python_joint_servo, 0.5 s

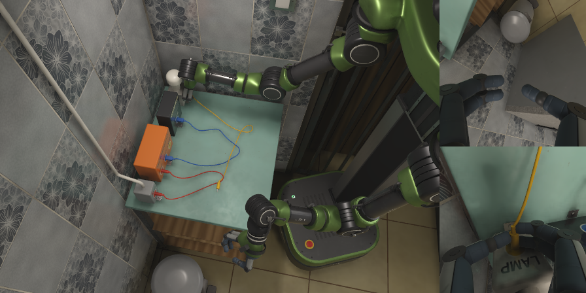R joints 27 34 59 -30 -86 -89, 613 -530 815, 18 10 -98, 41 89 17, 5, tips 0 -10 127, 12 10 130, -12 14 130. L joints -9 11 113 -41 -107 -68, 599 224 953, 57 0 -82, -28 94 -20, 24, tips 0 21 130, 12 -20 130, -12 -20 130. Torso joints 609. Base. Camera 656 447 2156, -8 -46 -89, -98 22 -2
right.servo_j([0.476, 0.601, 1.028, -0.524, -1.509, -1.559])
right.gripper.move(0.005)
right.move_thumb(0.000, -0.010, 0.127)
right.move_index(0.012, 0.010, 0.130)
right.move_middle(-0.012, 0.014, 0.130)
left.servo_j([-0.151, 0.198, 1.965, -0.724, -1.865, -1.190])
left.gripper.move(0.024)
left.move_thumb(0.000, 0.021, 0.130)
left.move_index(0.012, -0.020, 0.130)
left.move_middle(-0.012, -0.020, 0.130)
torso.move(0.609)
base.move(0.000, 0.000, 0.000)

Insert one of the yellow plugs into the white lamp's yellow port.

right.servo_j([0.475, 0.584, 1.065, -0.523, -1.525, -1.567])
right.gripper.move(0.000)
right.move_thumb(0.000, 0.002, 0.119)
right.move_index(0.012, 0.000, 0.124)
right.move_middle(-0.012, 0.002, 0.124)
left.servo_j([-0.151, 0.195, 1.972, -0.724, -1.866, -1.192])
left.gripper.move(0.025)
left.move_thumb(0.000, 0.022, 0.129)
left.move_index(0.012, -0.020, 0.131)
left.move_middle(-0.012, -0.020, 0.131)
